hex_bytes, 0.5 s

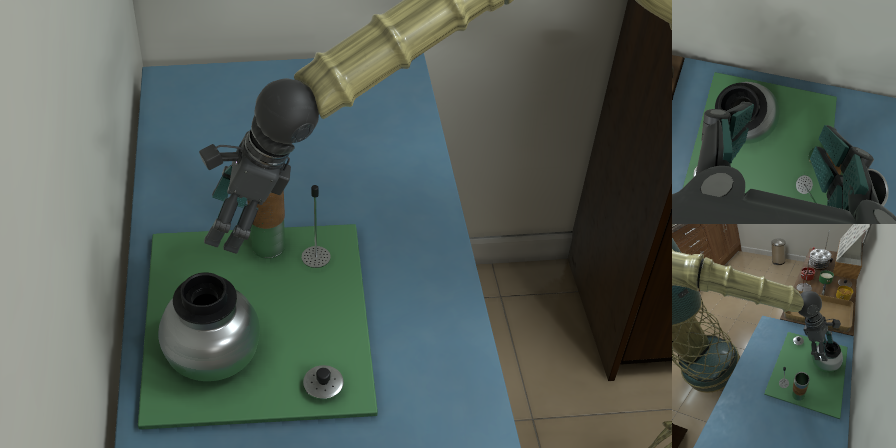R -160 1089 1079, -42 91 2, 4 0 100, 84. Camera 1317, 0 71 70, 100 0 0

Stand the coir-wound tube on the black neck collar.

5EFCB468982390E7D823E
